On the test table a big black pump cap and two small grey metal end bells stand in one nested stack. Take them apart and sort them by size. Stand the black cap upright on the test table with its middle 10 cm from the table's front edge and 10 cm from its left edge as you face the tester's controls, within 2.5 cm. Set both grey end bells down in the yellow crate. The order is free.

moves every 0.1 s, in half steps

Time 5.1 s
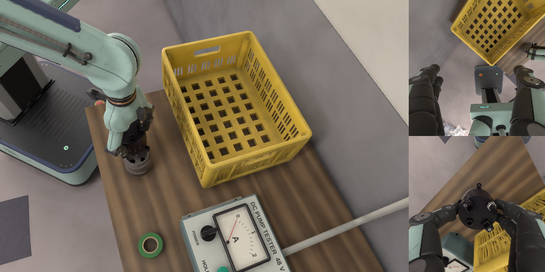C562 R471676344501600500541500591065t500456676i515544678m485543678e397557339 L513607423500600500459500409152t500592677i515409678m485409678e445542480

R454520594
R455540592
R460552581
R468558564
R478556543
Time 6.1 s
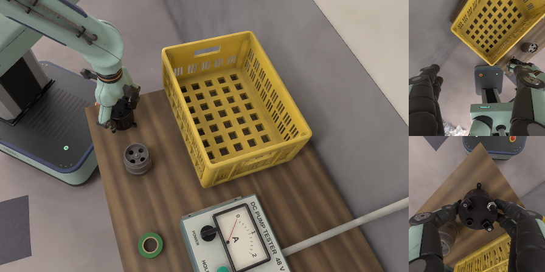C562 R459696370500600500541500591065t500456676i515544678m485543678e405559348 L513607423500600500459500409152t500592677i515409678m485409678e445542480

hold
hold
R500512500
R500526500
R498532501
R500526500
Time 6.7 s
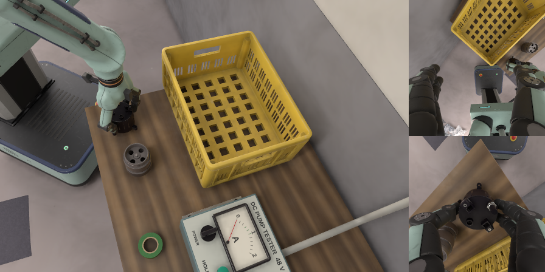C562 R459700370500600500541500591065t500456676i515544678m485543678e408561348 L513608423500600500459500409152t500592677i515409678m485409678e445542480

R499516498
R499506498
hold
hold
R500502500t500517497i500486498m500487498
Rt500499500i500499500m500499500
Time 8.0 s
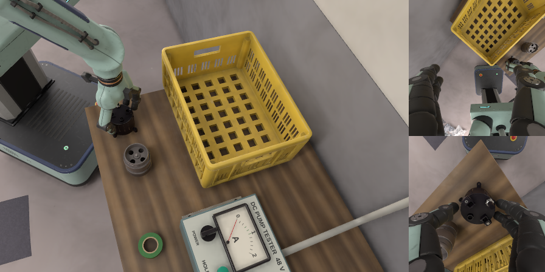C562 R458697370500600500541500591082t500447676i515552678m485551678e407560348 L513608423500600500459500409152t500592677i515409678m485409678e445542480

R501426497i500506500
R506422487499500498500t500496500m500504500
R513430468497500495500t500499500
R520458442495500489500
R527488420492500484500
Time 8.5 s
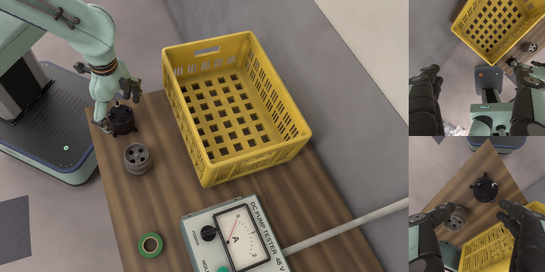C562 R462681361507600497541500591092t500442676i515556678m485556678e395551347 L513607424500600500459500409152t500592677i515409678m485409678e445542480

R531502413491500482500
R531504415492500481500
R525504429494500483500
R521506444493500485500
R515512461493500490500
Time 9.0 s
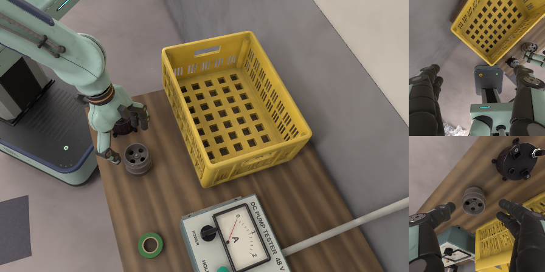C562 R469683341521597491541500591092t500442676i515556678m485556678e392552342 L513607423500600500459500409152t500592677i515409678m485409678e445542480

R512518475
R508514487
R504508495
hold
hold
hold
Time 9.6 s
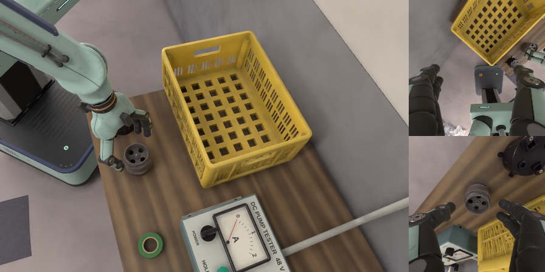C562 R471685339522597490541500591092t500442676i515556678m485556678e394554341 L513607423500600500459500409152t500592677i515409678m485409678e445542480

R502512499
R506528498
R508542497
R508546495
R507540496
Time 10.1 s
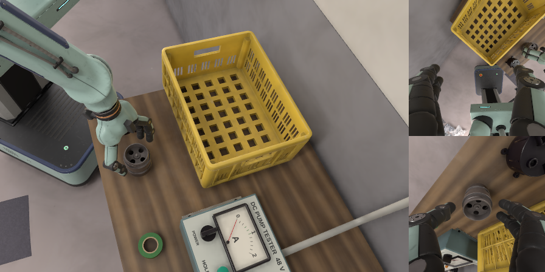C562 R472692338522597490541501591092t500442676i515556678m485556678e399558341 L513608423500600500459500409152t500592677i515409678m485409678e445542480

R505530497
R503516498e508514490
R502506499e502508492
R502502499e501502497
hold
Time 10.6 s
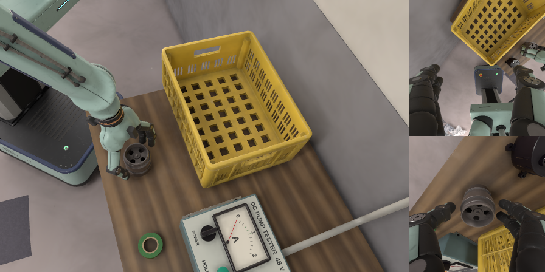C562 R473698337522597490541500591092t500442676i515556678m485556678e401561340 L513607423500600500459500409152t500592677i515409678m485409678e445541480

hold
hold
Rt500502500i500498500m500498500
Rt500506500i500495500m500494500
Rt500509500i500491500m500491500
Rt500511500i500489500m500489500
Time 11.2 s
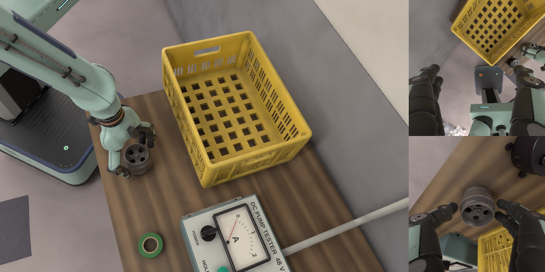C562 R473698338522597490541500591079t500449676i515550678m485550678e402561340 L513608423500600500459500409152t500592677i515409678m485409678e445541480

Rt500511500i500489500m500489500
Rt500506500i500494500m500495500
Rt500508499i500494499m500494499
Rt500520496i500485498m500485498
Rt500531492i500476495m500477495
Rt500531492i500476495m500476495
R500496500t500532491i500473494m500474494 L499500503
R500480500t500532491 L506500513
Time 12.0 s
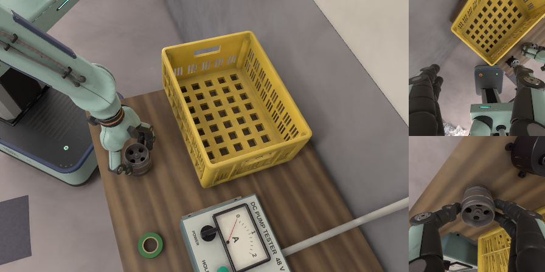C562 R473697337522597490541501591064t500457676i515544678m485543678e401561340 L513608424500600500459500409152t500592677i515409678m485409678e445541480

R500460500 L512498526
R500434500 L518498543
R498412501 L522500555
R505398504 L523500557
R512398507 L521500551
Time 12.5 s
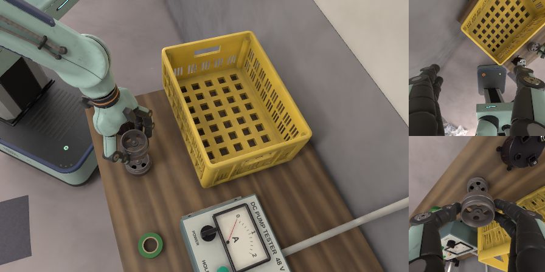C562 R474676338523597489541501591064t500457676i515544678m485543678e391552340 L519607436500600500459500409152t500592677i515409678m485409678e445541486

R530404516 L518500538
R546414527 L513500527
R567436540 L508500519
R581460548 L504500509
R589482552
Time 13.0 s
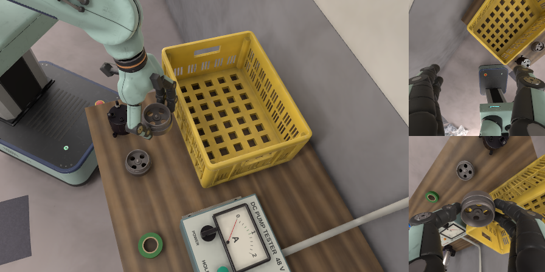C562 R490658347522597490541500591064t500457676i515544678m485543678e394550346 L521608442500600500459500409152t500592677i515409678m485409678e446541488

R591492553
R591498553 L500498500
R593500554
R591500553
R591498553
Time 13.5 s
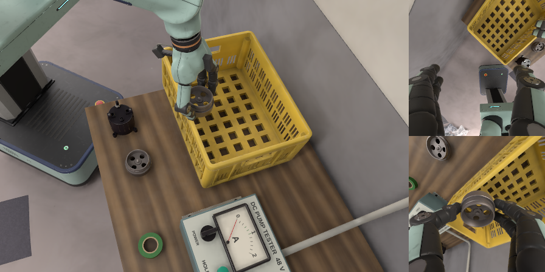C562 R515658361521597490541501591064t500457676i515544678m485543678e414563357 L521607442500600500459500409152t500592677i515409678m485409678e446541488

R585498550
R579500549
R572502541
R565504534
R551512527
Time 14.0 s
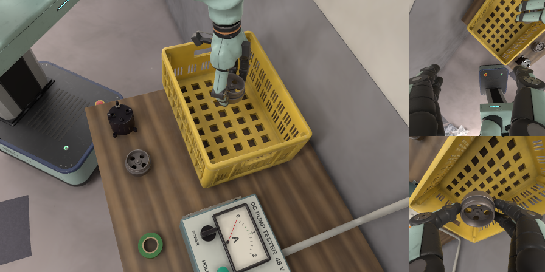C562 R535659373521597490541501591064t500457676i515544678m485543678e431581372 L521607442500600500459500409152t500592677i515409678m485409678e446541488

R531522518
R515522509
R507512503
R503506501
hold
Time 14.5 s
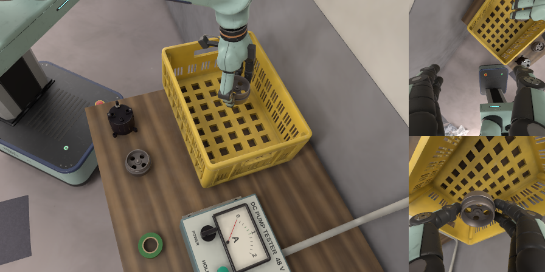C562 R538663374522597490541501591064t500457676i515544678m485543678e434588376 L521607442500600500459500409152t500592677i515409678m485409678e446541488

R500498500502500499500
hold
hold
hold
R499516498
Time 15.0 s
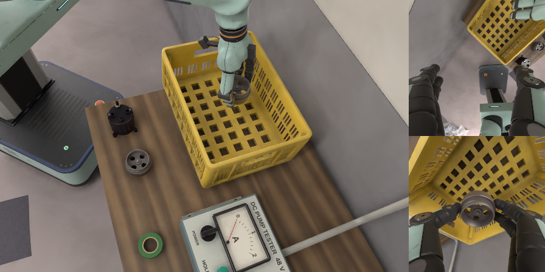C562 R538663374522597490541500591064t500457676i515544678m485543678e434587375 L521607442500600500459500409152t500592677i515409678m485409678e446541488

R499534498
R498560501
R500576500
R500590500
R500592500
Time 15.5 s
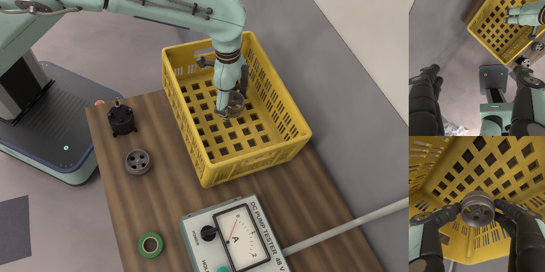C562 R538683374522597490541500591064t500457676i515544678m485543678e436594374 L521607442500600500459500409152t500592677i515409678m485409678e446541488

R498588501
R500578500
R500566500
R500554500
R500540500
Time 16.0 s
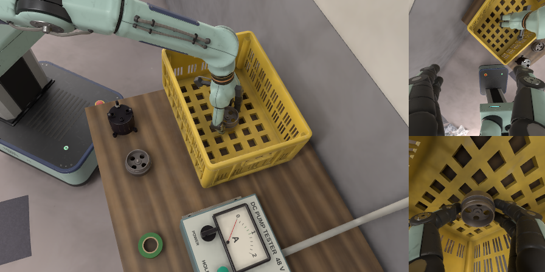C562 R538700374522597490541500591064t500457676i515544678m485543678e439604373 L521607442500600500459500409152t500592677i515409678m485409678e446541488

R499528498
R499516498
R498508501
hold
hold
R498508501t500517497i500487498m500487498
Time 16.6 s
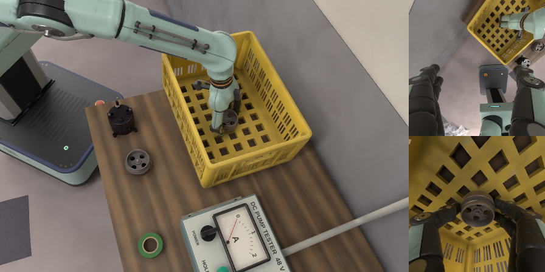C562 R538704374523597491541499591064t500457676i515543678m485543678e439606373 L521607442500600500459500409152t500592677i515409678m485409678e446541488

Rt500501500i500500501m500500501e501508497
Rt500499500i500501500m500501500
R498506501
R498504501t500501499i500501500m500501499
R498500501t500501500i500502501m500501500
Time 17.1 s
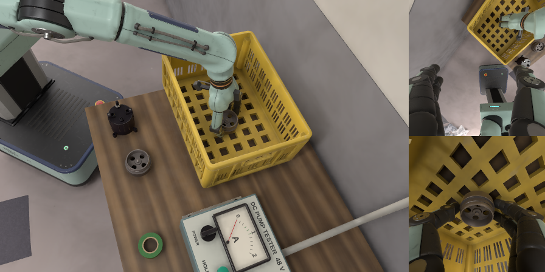C562 R538704374523597491541499591069t500453676i515544677m485545678e439607372 L521607442500600500459500409152t500592677i515409678m485409678e446541488

R499484503t500496500i500506501m500505500
R499464503t500492500i500511500m500508500
R500434500t500488500i500511500m500511500
R499412498t500492500i500507500
R500400500
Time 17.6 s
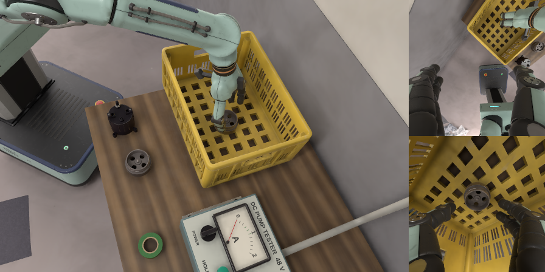C562 R538689374523597490541500591091t500442676i515556678m485556678e437599372 L521607442500600500459500409152t500592677i515409678m485409678e446541488

R500396500
R497394499
R488398493
R468412480501500504500
R445432467503500508500
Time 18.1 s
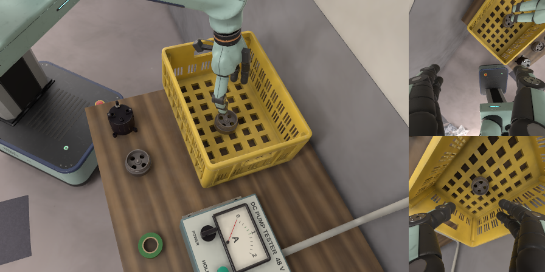C562 R533663371521597490541500591092t500442676i515556678m485556678e432584372 L521607442500600500459500409152t500592677i515409678m485409678e446541488

R426460455504500509500
R414484449504500509500e446438435
R409498445505500511500
R409500445505500511500
R407502446505500511500
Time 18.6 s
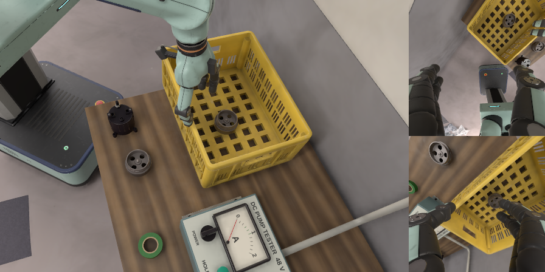C562 R510659358514599494540500591092t500442676i515556678m485556678e417567356 L521607442500600500459500409152t500592677i515409678m485409678e446541488

R407502446505500511500
R407502446505502511500
R410504446503502512500
R413514447505500516500
R417528449507500515500
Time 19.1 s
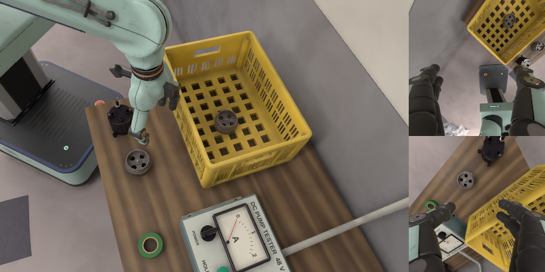C562 R485661344504600498541500591092t500442676i515556678m485556678e402558345 L521607442500600500459500409152t500592677i515409678m485409678e446541488

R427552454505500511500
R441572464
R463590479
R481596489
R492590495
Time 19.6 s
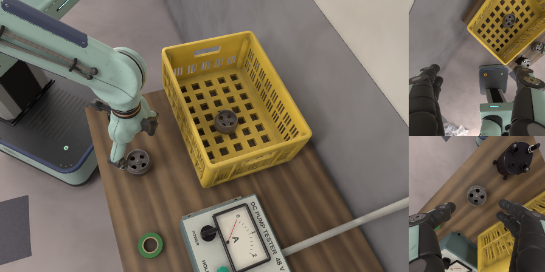C562 R474683337500600500541500591092t500442676i515556678m485556678e400562337 L521607442500600500459500409152t500592677i515409678m485409678e446541488

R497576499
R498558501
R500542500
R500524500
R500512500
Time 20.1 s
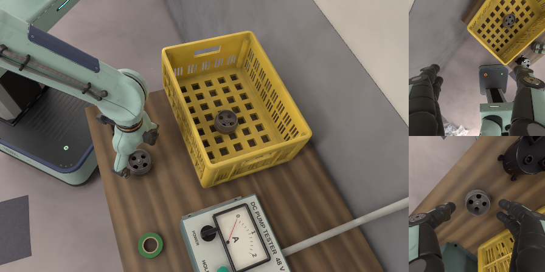C562 R474695337500600500541500591092t500442676i515556678m485556678e405569336 L521607442500600500459500409152t500592677i515409678m485409678e446541488

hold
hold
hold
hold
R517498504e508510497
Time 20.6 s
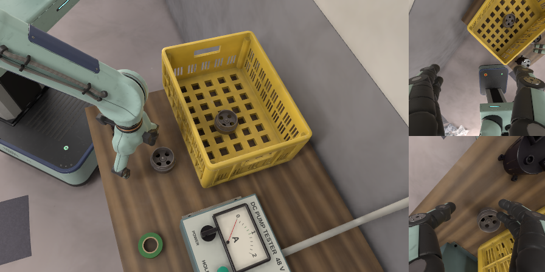C562 R474695337500600500541500591092t500442676i515556678m485556678e405569336 L521607442500600500459500409152t500592677i515409678m485409678e446541488

R532498505
R538500507
R535500506
R524498504
R511500502
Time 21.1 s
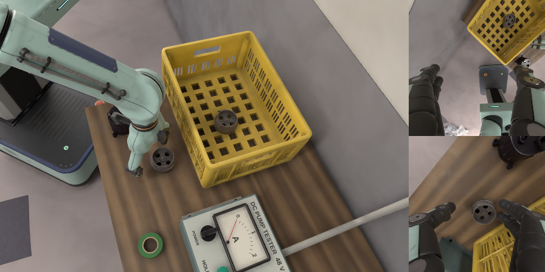C562 R482695339500600500541500591092t500442676i515556678m485556678e410574337 L521607442500600500459500409152t500592677i515409678m485409678e446541488

hold
hold
hold
R503500501500494500500
R508500502500488500500
R517500504500480500500
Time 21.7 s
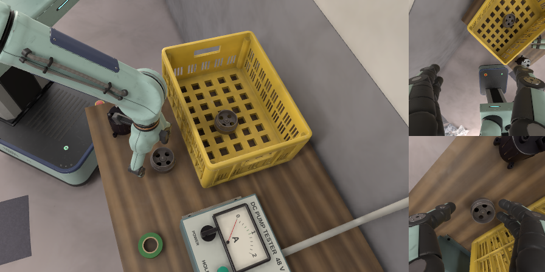C562 R483695339500600500537500593092t500442676i515556678m485556678e410575337 L521607442500600500459500409152t500592677i515409678m485409678e446541488

R522500505500472500500
R525500505500468500500
R524500504500468500500
R519498504500470500500
R518500505499476498500
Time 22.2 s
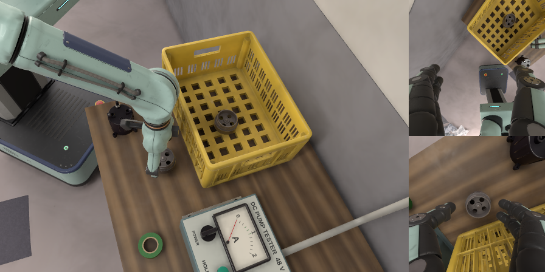C562 R489695340500600500510500600092t500442676i515556678m485556678e414579338 L521607442500600500459500409152t500592677i515409678m485409678e446541488

R516500502499482498500
R510500501500486500500
R506500501500492500500
hold
hold
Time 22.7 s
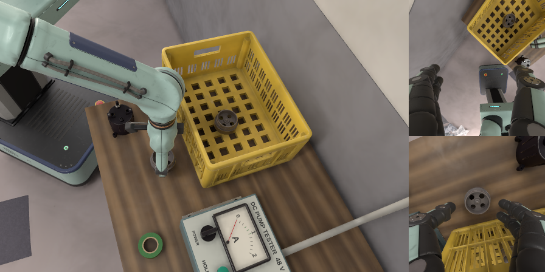C562 R492695340500600500499500600092t500442676i515556678m485556678e415580338 L521607442500600500459500409152t500592677i515409678m485409678e446541488

R500500500500500500500
hold
hold
R500512500
R497528499
R497542499
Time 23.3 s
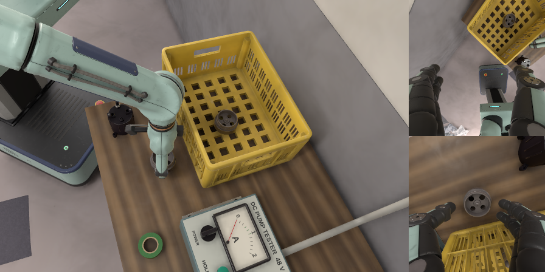C562 R491699340500600500499500600092t500442676i515556678m485556678e416582338 L521607442500600500459500409152t500592677i515409678m485409678e446541488

R500546500
R500540500
R499530498
R497518499
R498508501
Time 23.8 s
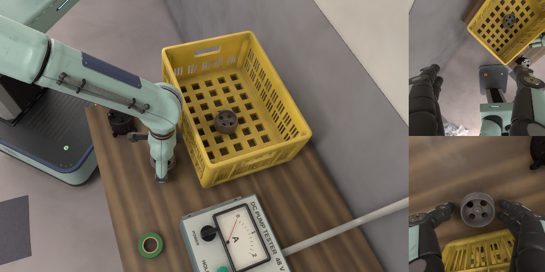C562 R491707340500600500499500600092t500442676i515556678m485556678e418587337 L521607442500600500459500409152t500592677i515409678m485409678e446541488

hold
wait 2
Rt500504500i500497500m500496500
Rt500508500i500493500m500493500
Rt500510500i500490500m500490500
Rt500511500i500489500m500489500
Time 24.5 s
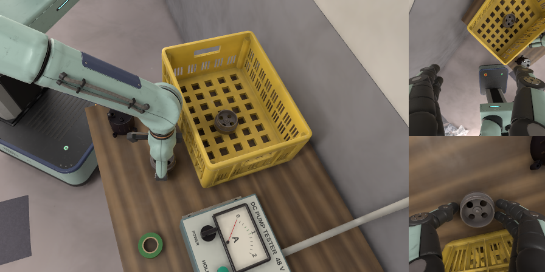C562 R491707340500600500499500600079t500449676i515550678m485550678e418587337 L521607442500600500459500409152t500592677i515409678m485409678e446541488

Rt500511500i500488500m500488500
Rt500503500i500497500m500497500
Rt500512498i500491499m500492499
Rt500524495i500483497m500483497
Rt500532491i500476495m500477495
Rm500477495
R500490500t500532491i500473494m500473494
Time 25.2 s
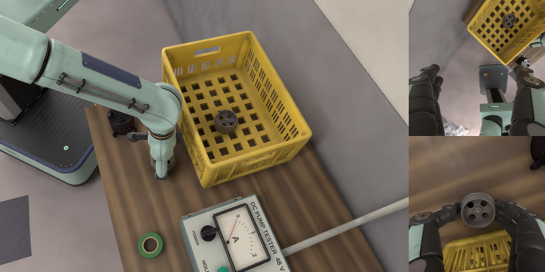C562 R491707340500600500499500600065t500457676i515544678m485544678e418587337 L521607442500600500459500409152t500592677i515409678m485409678e446541488

R500472500
R500446500
R500420500
R501402502
R501394502
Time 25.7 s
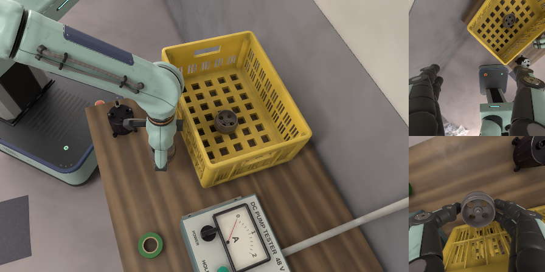C562 R491688340501600500499500600064t500457676i515544678m485544678e414578338 L521607442500600500459500409152t500592677i515409678m485409678e446541488

R502394503
R505394508
R515402523501502502500
R527412542501506502500
R540432562500512500500e522494541
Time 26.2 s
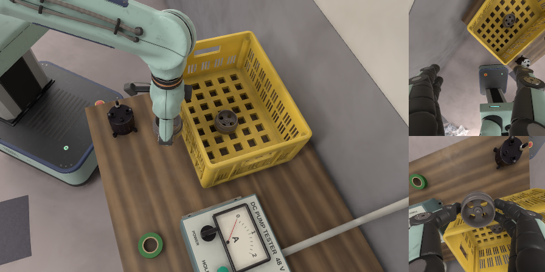C562 R496662347501600500502500600064t500457676i515544678m485544678e410567345 L521607442500600500459500409152t500592677i515409678m485409678e446541488

R550456577498520501500
R554478587499524503500
R556490590500524500500
R556498590500522500500
R558500589500520500500
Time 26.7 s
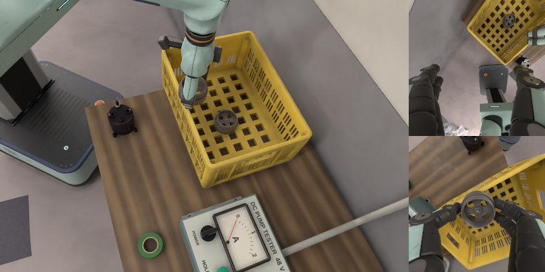C562 R511658370499600500523500597064t500457676i515544678m485544678e422572361 L521607442500600500459500409152t500592677i515409678m485409678e446541488

R558500589499520498500
R556500585499520498500
R548502578501518497500
R541506566502516499500
R533510548500514500500
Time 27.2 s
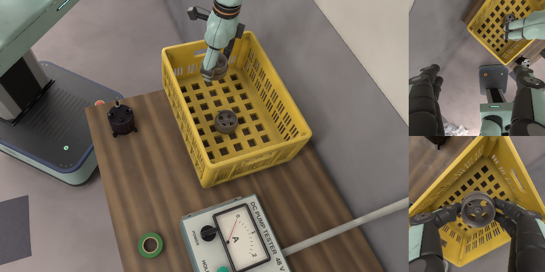C562 R524659391499600500539500592064t500457676i515544678m485544678e435587381 L521607442500600500459500409152t500592677i515409678m485409678e446541488

R522520531
R512524518
R504518507
hold
R500502500
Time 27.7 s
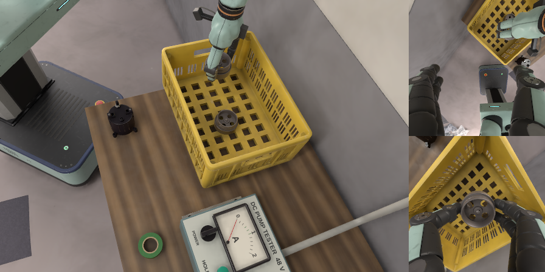C562 R526663394500600500541500591064t500457676i515544678m485544678e438595387 L521607442500600500459500409152t500592677i515409678m485409678e446541488

hold
hold
hold
R500514500
R500534500
R500560500
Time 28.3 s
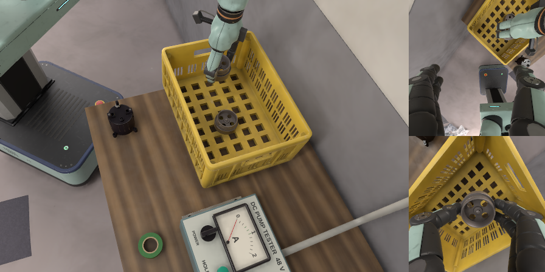C562 R526667394500600500541500591064t500457676i515544678m485544678e438596386 L521607442500600500459500409152t500592677i515409678m485409678e446541488

R500576500
R500588500
R500590500
R500588500
R500578500
